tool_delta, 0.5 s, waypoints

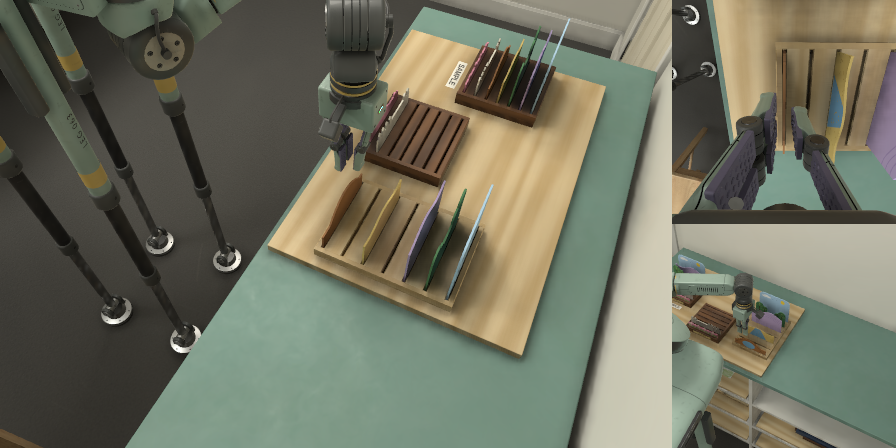R 24 645 574, 1 100 1, 90 0 -44, 13. Base. Camera 794, 0 82 57, 100 0 0

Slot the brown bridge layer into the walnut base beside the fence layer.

R445501559500499500500 B500500500
